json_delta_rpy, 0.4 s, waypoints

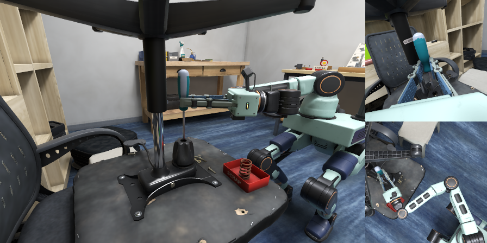R 704 -26 780, 89 -46 1, -46 -89 1, 21. Base. Camera 942 390 886, -45 -83 -33, -88 47 0

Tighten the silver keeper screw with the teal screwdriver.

{"arm": {"position": {"x": -2.7, "y": -3.2, "z": 4.5}, "rotation": {"roll": -1.2, "pitch": -1.4, "yaw": 21.6}, "grip": 0.00}, "base": {"forward": -0.1, "left": 0.0, "turn_left": 0.0}}
